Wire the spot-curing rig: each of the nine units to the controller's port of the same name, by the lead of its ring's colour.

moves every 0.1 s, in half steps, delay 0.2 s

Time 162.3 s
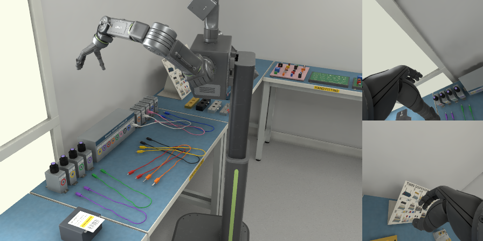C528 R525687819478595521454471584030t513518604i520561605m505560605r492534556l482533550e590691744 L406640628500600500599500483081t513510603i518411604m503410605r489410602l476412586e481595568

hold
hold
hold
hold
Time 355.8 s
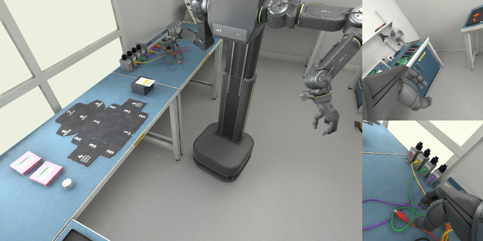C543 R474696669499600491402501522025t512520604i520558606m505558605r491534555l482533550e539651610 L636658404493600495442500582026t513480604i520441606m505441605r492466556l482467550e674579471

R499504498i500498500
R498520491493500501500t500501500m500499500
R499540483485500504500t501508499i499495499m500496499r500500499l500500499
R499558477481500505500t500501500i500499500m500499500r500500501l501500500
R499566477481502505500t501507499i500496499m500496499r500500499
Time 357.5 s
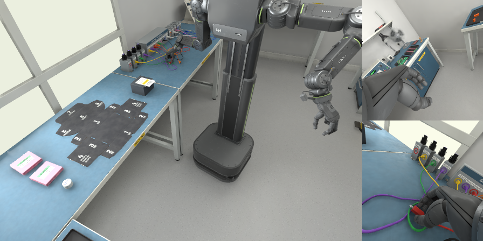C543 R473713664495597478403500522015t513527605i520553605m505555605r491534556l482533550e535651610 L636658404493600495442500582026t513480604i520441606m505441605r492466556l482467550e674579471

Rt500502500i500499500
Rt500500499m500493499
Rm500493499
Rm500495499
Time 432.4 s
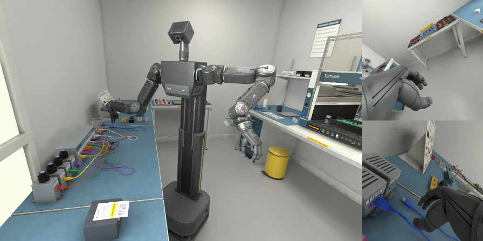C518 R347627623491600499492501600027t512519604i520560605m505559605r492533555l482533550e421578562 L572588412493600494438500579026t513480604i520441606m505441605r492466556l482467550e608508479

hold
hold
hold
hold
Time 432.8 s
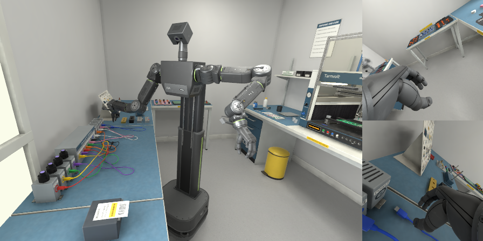C518 R347626629491600499493500600027t512519604i520560605m505559605r492533555l482533550e420578570 L570588416493600494439500579026t513480604i520441606m505441605r492466556l482467550e606508485

hold
hold
hold
hold
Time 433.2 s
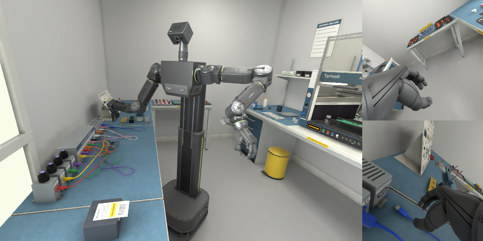C518 R347626628491600499493500600027t512519604i520560605m505559605r492533555l482533550e420578570 L570588416493600494439500579026t513480604i520441606m505441605r492466556l482467550e606508484

hold
hold
hold
hold
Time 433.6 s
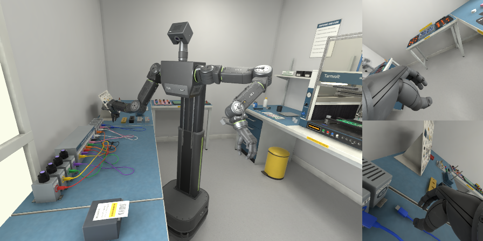C518 R347626628491600499493500600027t512519604i520560605m505559605r492533555l482533550e420578570 L570588416493600495439500579026t513480604i520441606m505441605r492466556l482467550e606508484

hold
hold
R490520504500502500500
R480540509500504500500
R474558511500506500500
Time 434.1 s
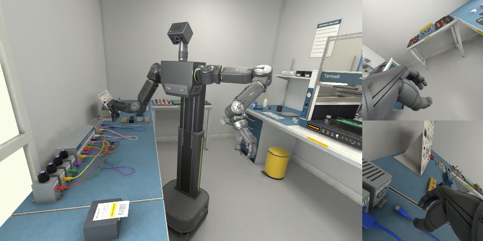C518 R347626629491600499493500600027t512519604i520560605m505559605r492533555l482533550e420578570 L570588416493600495439500579026t513480604i520441606m505441605r492466556l482467550e606508484

R474564511
R480562509
R488554506500502500500
R494546504
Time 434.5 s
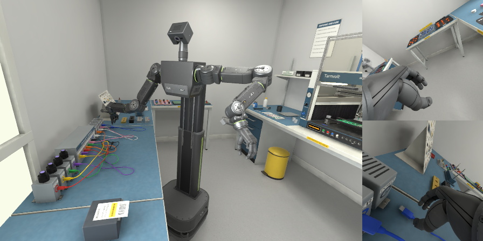C518 R344633629492600500495500600027t512519604i520560605m505559605r492533555l482533550e416577574 L570588416493600495439500579026t513480604i520441606m505441605r492466556l482467550e606508484

R498538504
R500528502
hold
hold
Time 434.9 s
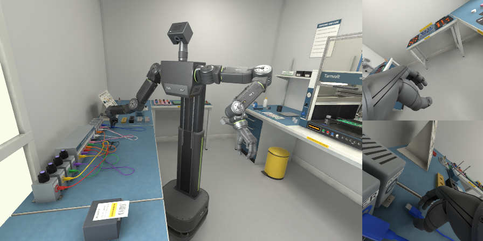C518 R342641630492600500496500600027t512519604i520560605m505559605r492533555l482533550e414576578 L570588416493600495439500579026t513480604i520441606m505441605r492466556l482467550e606508484

Rt500501500i500498500m500497500
Rt500504500i500495500m500495500
hold
Rt500503501i500495500m500495500
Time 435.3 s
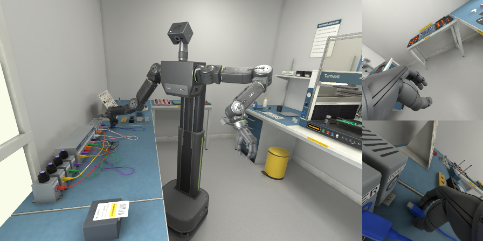C518 R342643630491600500496500600026t512520604i520558605m505558605r492533555l482533550e413576579 L570588416493600495439500579026t513480604i520441606m505441605r492466556l482467550e606508484

Rt500503501i500495500m500495500
Rt500504500i500495500m500494500
Rt500505500i500495500m500494500
Rt500506500i500495500m500494500
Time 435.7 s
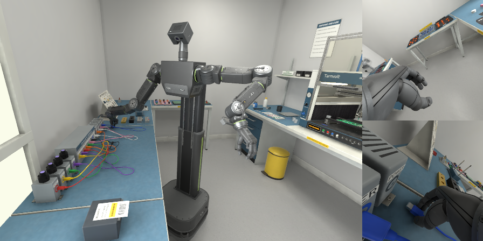C518 R342643630491600500496499600017t512524605i520552605m505555606r492533555l482533550e413576579 L570588416493600495439500579026t513480604i520441606m505441605r492466556l482467550e606508484

Rt501500500i499500500m500493499
Rm500493499
Rt501508498i499495499m500496498
Rt501518495i499491497m499494497r500501498l500500499
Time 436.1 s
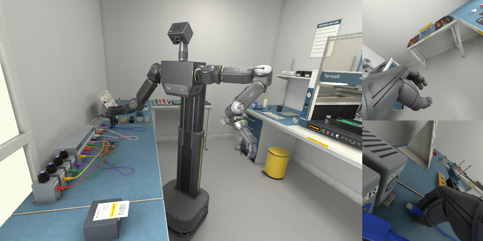C518 R342643631491600500496499600013t512525605i520550606m506551606r492533555l482533550e413576579 L570588416493600495439500579026t513480604i520441606m505441605r492466556l482467550e606508484

Rt502524492i498488496m499492496r500500497l500500498
Rt502525490i498487495m499490495
Rt502524491r500500498l501500498
Rt502523491r500500498l501500498
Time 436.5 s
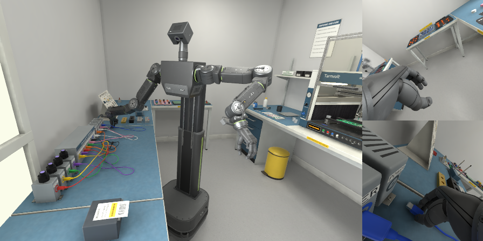C518 R342643630491600500496500600010t513527605i520550606m505550606r492534553l482533548e413576579 L570588416493600495439500579026t513480604i520441606m505441605r492466556l482467550e606508484

Rr500500498
Rr500500498l500500498
hold
Rr500500498l500500498
hold
R500500500
R500484500r500501499l500501499
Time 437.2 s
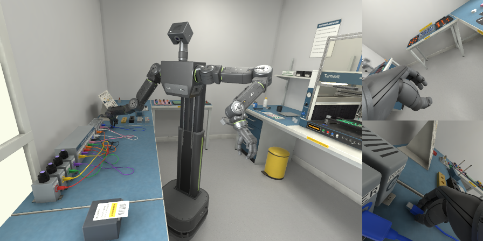C518 R342643630491600500496500600010t513527605i521549606m505550605r492533549l482533545e413576579 L570588416493600495439500579026t513480604i520441606m505441605r492466556l482467550e606508484

R500466502
R500444502
R502430502
R508420498500496500500m499490496r499501499l500501499
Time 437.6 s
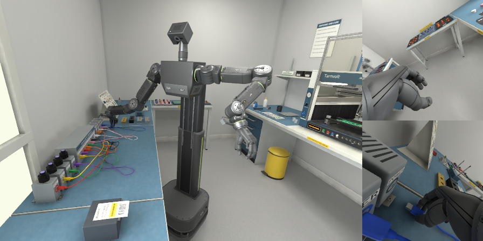C518 R342640630492600500496500600010t512527605i521549606m505550605r492534548l482534544e414576578 L570588416493600495439500579026t513480604i520441606m505441605r492466556l482467550e606508484

R516416495500494500500
R539430485500492500500
R559452476
R567474472
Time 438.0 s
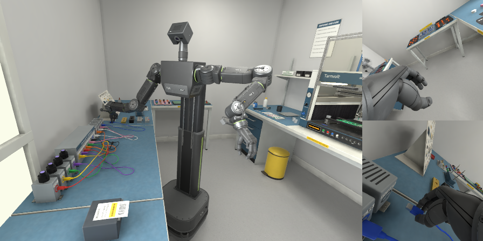C518 R343628630491600500494500600010t511528605i521549606m505551606r491535547l482535543e416576574 L570588416493600494439500579026t513480604i520441606m505441605r492466556l482467550e606508484

R559488476500498500500t505523491i496487495r500501499
R539496485
hold
hold
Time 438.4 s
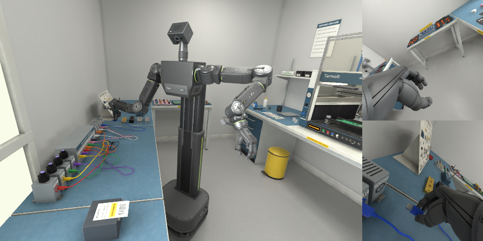C518 R352623625491600499492500600010t512527605i520549606m505550606r491536547l482535543e424579566 L570588416493600495439500579026t513480604i520441606m505441605r492466556l482467550e606508484

hold
hold
hold
B502502501
B508510503
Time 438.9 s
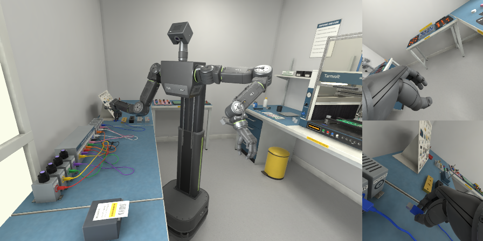C518 R354624625491600499492500600010t513527605i519549606m505550606r491536547l482535543e426579565 L570588416493600495439500579026t513480604i520441606m505441605r492466556l482467550e606508484

B517520507
Rt502523491i498486494m500491496 B526531511
B533539514
R504496490 B538546516
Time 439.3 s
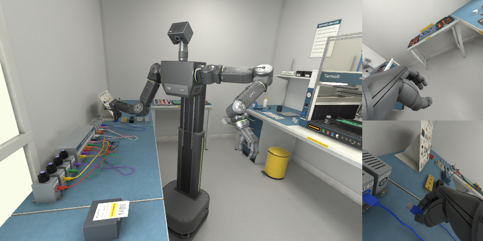C518 R354624620491600499491501600010t513527605i519549606m505550606r491536547l482535543e428579559 L572587413493600494438501579026t513480604i520441606m505441605r492466556l482467550e608508481

B541549518
B541550519
B540548518
B537544516
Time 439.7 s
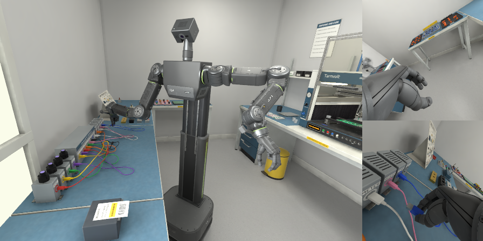C518 R359624589491600499486500599010t511527605i519549606m505550606r491536547l482535543e434579533 L586588392493600494435500576026t513480604i520441606m505441605r492466556l482467550e618508463

B532538513
B524529510
B515519507
B507508503
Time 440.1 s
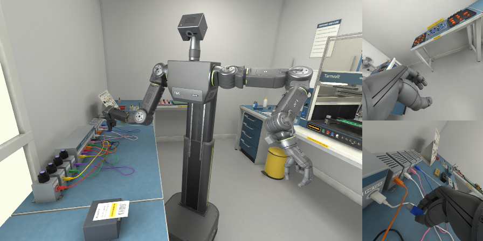C518 R365623559491600499482500598010t511527605i519549606m505550606r491536547l482535543e443579507 L601589372493600494431500573026t513480604i520441606m505441605r492466556l482467550e629508445

hold
hold
hold
hold
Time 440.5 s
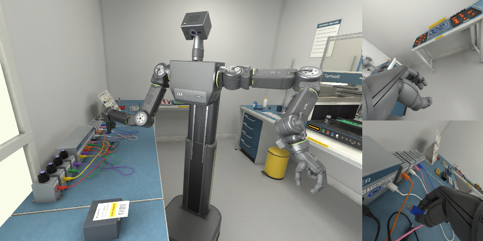C518 R367623551491600499481500598010t511527605i519549606m505550606r491536547l482535543e445579500 L605588368494600494430500572026t513480604i520441606m505441605r492466556l482467550e633508441

hold
hold
hold
hold
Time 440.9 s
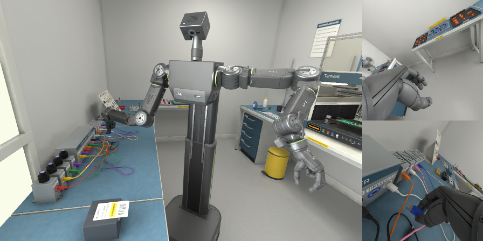C518 R366624551491600499481500598010t511527605i519549606m505550606r491536547l482535543e445579500 L604588368494600494430500572026t513480604i520441606m505441605r492466556l482467550e632508440

hold
hold
hold
hold
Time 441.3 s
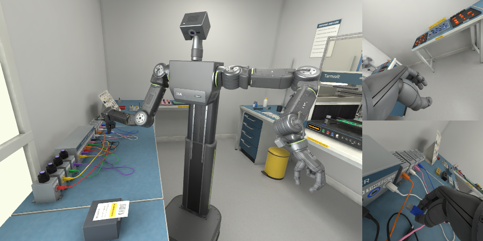C518 R366624552491600498481500598010t511527605i519549606m505550606r491536547l482535543e445579500 L604588368494600494430500572026t513480604i520441606m505441605r492466556l482467550e632508440

hold
hold
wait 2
R484508497500502500500
R466518489
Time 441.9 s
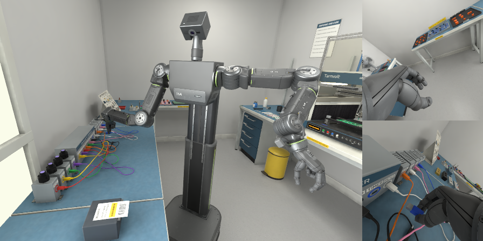C518 R366624551491600498481500598010t511527605i519549606m505550606r491536547l482535543e445579500 L604588368494600494430500572026t513480604i520441606m505441605r492466556l482467550e632508440

R441530482502504502500
R427538477502506504500
R427536479
R433530482
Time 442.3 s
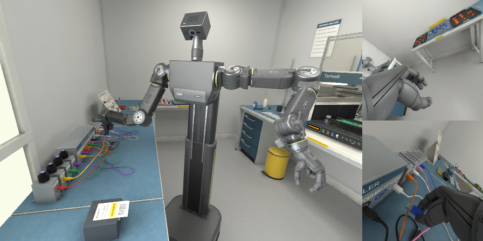C518 R361626550491600499482499598010t511527605i519549606m505550606r491536547l482535543e442578501 L605588368494600494430500572026t513480604i520441606m505441605r492466556l482467550e632508440

R447518486500502502500
R458508492
R468502493
R476500497
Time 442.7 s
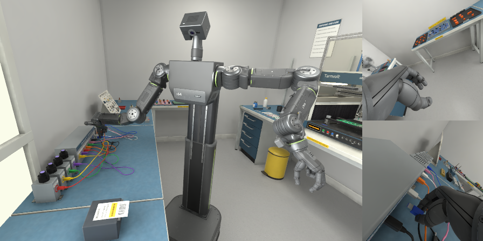C518 R351631546490599500484498599010t511527605i519549606m505550606r491536547l482535543e432575504 L604588368494600494430500572026t513480604i520441606m505441605r492466556l482467550e632508440

R482500497
R484500499
hold
hold
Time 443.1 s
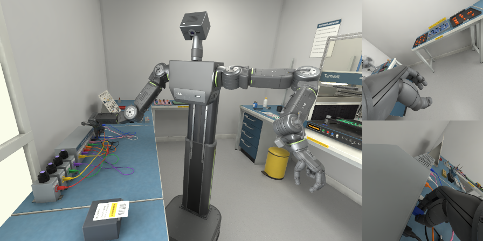C518 R347631546489599500484498599010t511527605i519549606m505550606r491536547l482535543e428573506 L604588368494600494430500572026t513480604i520441606m505441605r492466556l482467550e632508440

hold
Rt506523491
hold
hold
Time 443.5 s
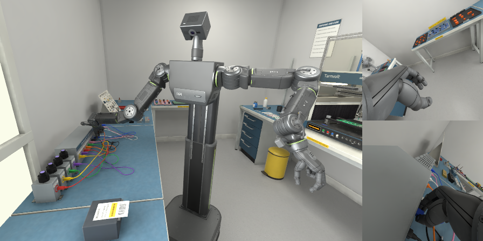C518 R346631546490599500485498599010t510528605i518549606m505550606r491536547l482535543e427572507 L604588368494600494430500572026t513480604i520441606m505441605r492466556l482467550e632508440

R494500498t507534482i498480491m499485492r500500501l500500501
R492500496t510546468i496473485m498478486
R490500494t510546467i496472484m498477486
R488500494
R490500494r500501499l500500499
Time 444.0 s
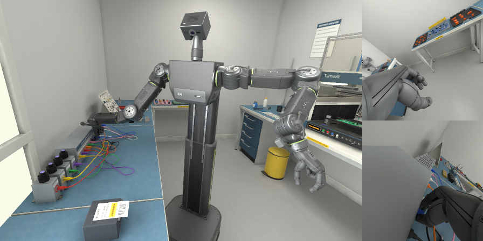C518 R346631545490599500485498599008t511529604i518549606m506550606r492536547l482535543e427572507 L605588368494600494430500572026t513480604i520441606m505441605r492466556l482467550e632508440

R490500492
hold
R490500494
hold
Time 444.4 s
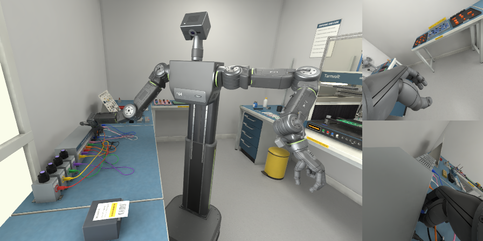C518 R345631545490599500485498599008t510529604i520549606m505550606r492536547l481535543e426571507 L605588368494600494430500572026t513480604i520441606m505441605r492466556l482467550e632508440

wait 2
R490502494
R488502492
R484502489
R482502487t512545468i494471483
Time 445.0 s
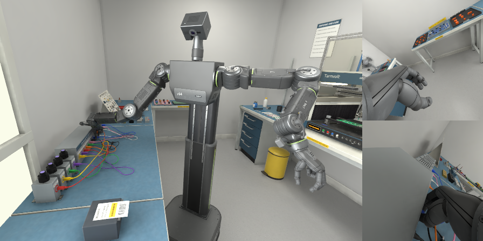C518 R345631545490599500485498599008t510529604i520549606m505550606r492537547l481535542e425571507 L605588368494600494430500572026t513480604i520441606m505441605r492466556l482467550e632508440

R480502487t510545467i495473485m499475484
R478502487
R478502487
R482502489
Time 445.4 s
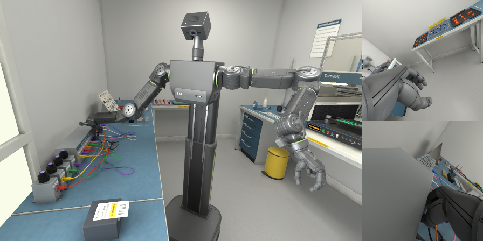C518 R344631545490599501485498599008t510529604i520550606m505550606r492537547l481535542e424570507 L605588368493600494430500572026t513480604i520441606m505441605r492466556l482467550e632508440

hold
hold
hold
hold
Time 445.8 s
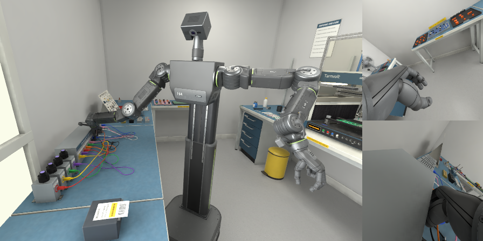C518 R343631544490599501486498599008t509530604i519550606m504551606r492537547l481535542e423569508 L605588368493600494430500572026t513480604i520441606m505441605r492466556l482467550e632508440

R490500494
R496500498
R500500502
R502500504
hold
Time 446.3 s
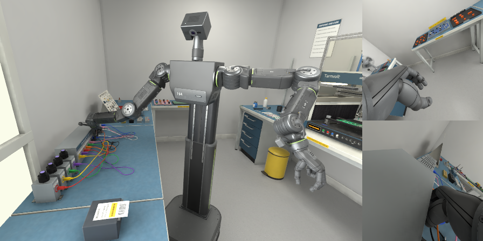C518 R343631544490599501485498599008t509530604i519550606m504551606r492537547l481535542e423569508 L605588368493600494430500572026t513480604i520441606m505441605r492466556l482467550e632508440

hold
hold
hold
Rt507537478i496479490m500481489
Rt502514495i499492497m500493497
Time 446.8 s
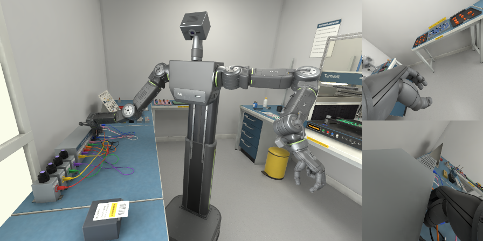C518 R344631545489599500485498599008t510529604i520550606m504551606r492537547l481535542e425570507 L605588368494600494430500572026t513480604i520441606m505441605r492466556l482467550e632508440

R498500502t500499500i500501500m501500500
Rt500499500i499501500m501501500
Rt500499500i499502500m500502500
R500500502t500499500i500502500m499502500
Rt501495499i500505499m500505499r500499501l500500501
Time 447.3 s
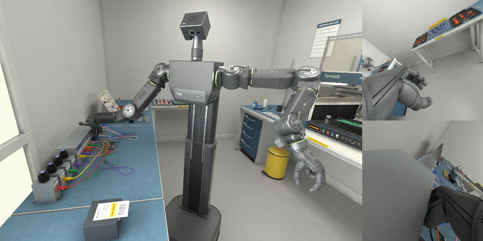C518 R343631545489599500485498599013t510526605i520552606m505552606r492537547l481535542e425570508 L604588368494600494430500572026t513480604i520441606m505441605r492466556l482467550e632508440

Rt502490499i500508499m500509499
Rt502493500m501507500r500499504l500499503
Rt502497501m501507501r500497505l501498505
R502498504i500501500m501505501r500499506l501499503
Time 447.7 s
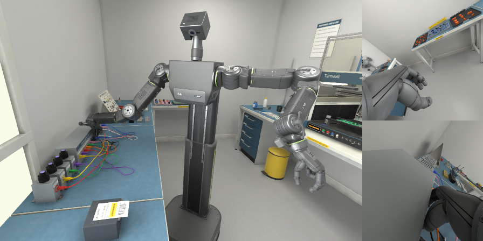C518 R343631545489599500484498599025t511520604i520558605m504556604r492536548l481535543e425570507 L604588368494600494430500572026t513480604i520441606m505441605r492466556l482467550e632508440

R512484506t501501500
R528468509m501504500r500500503l500500501
R550458512498498498500
R571454515498494498500m500498500l500500501
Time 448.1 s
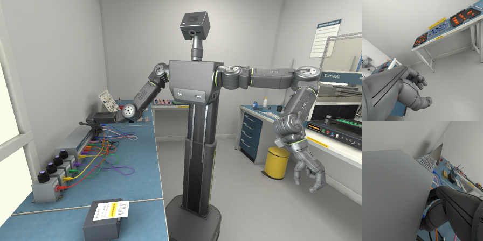C518 R344630545489599500484498599030t512519605i520560605m506562605r492534554l482534547e425571507 L604588368494600494430500572026t513480604i520441606m505441605r492466556l482467550e632508440

R577454519496484496500l500500501
R569456524494474494500m499497500l501499502
R545456522492464494500
R517456521492456494500
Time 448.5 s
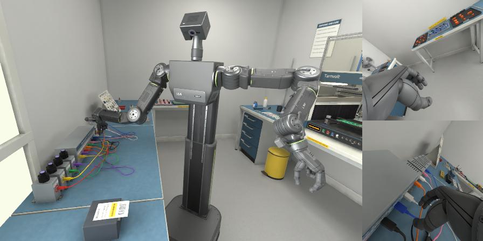C518 R354623547490600498480500598029t513519604i520560605m506561605r492534555l482533549e434575502 L604588368494600494430500572026t513480604i520441606m505441605r492466556l482467550e632508440

R499454518492452496500
R491452516494452496500e492500510
R489448514494452498500e484492501
R490446512496452498500e476486493
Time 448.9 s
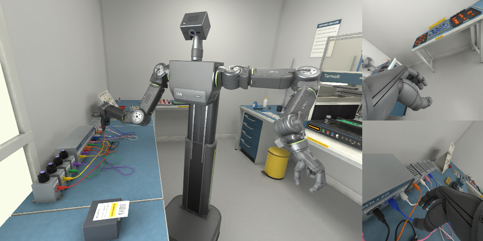C518 R358616550494600492459505591028t513519604i520560605m505560605r492534556l482532550e439578502 L604588368494600494430500572026t513480604i520441606m505441605r492466556l482467550e632508440

R492444512496450498500e474484491
R496442510498450500500e474484491
R500438508500450502500e476482489
R504436506502452502500e478482487
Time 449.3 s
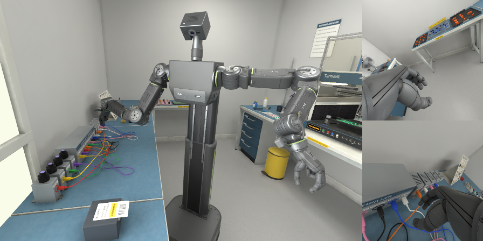C518 R356608551498599489437508577028t513519604i520560605m505560605r492534556l482532550e437576502 L604588368494600494430500572026t513480604i520441606m505441605r492466556l482467550e632508440

R510432504504452506500e479482485
R516428501506452508500e483480479
R524422497509454514500e476466457
R530418495511456518500e463438427
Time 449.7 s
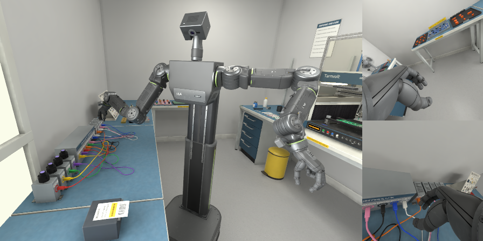C518 R357598552499599489419506558028t513519604i520560605m505560605r492534556l482532550e433574500 L604588368494600494430500572026t513480604i520441606m505441605r492466556l482467550e632508440

R540416489511460524500e452406402
R549414484511462528500e442374390
R557416480511468532500e440346392
R563422480511474534500e436316404
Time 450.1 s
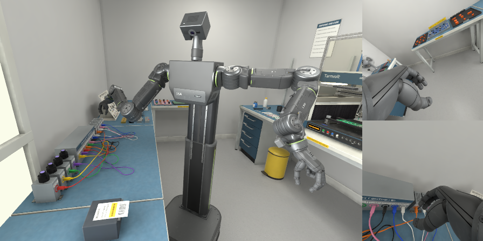C518 R361585551491599493408494538028t513519604i520560605m505560605r492534556l482532550e428566491 L604588368494600494430500572026t513480604i520441606m505441605r492466556l482467550e632508440

R557436482511482530500e441312428
R548452486509488524500e447324460
R530472493e463376481
Re478426495
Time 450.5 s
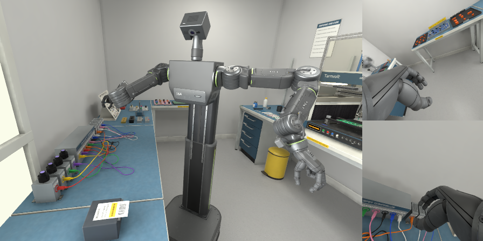C518 R370573547474596497406475524028t513519604i520560605m505560605r492534556l482532550e419542476 L604588368494600494430500572026t513480604i520441606m505441605r492466556l482467550e632508440

R504496500
hold
hold
hold
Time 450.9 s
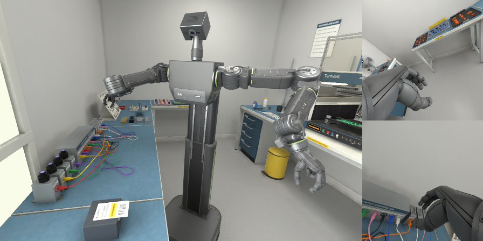C518 R372571546470595498407471522028t513519604i520560605m505560605r492534556l482532550e415526473 L604588368494600494430500572026t513480604i520441606m505441605r492466556l482467550e632508440

hold
B500499498
B500497493
B500495487
B500493482
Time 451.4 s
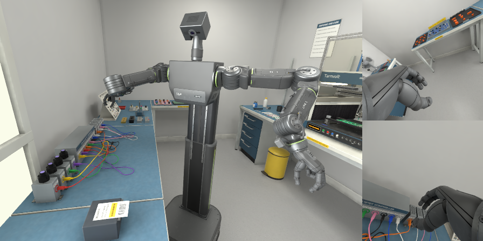C518 R372571547470595498407471522028t513519604i520560605m505560605r492534556l482532550e414526474 L604588368494600494431500572026t513480604i520441606m505441605r492466556l482467550e632508440

B499490477
B499488472
B499486467
B499485462
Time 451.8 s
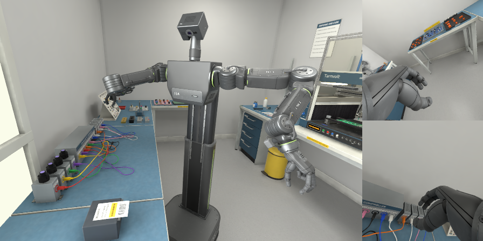C518 R372571557470595500408471527028t513519604i520560605m505560605r492534556l482532550e410526480 L593588365493600494435500576026t513480604i520441606m505441605r492466556l482467550e626508437

B499483457
B498481452
B498478448
B498476443
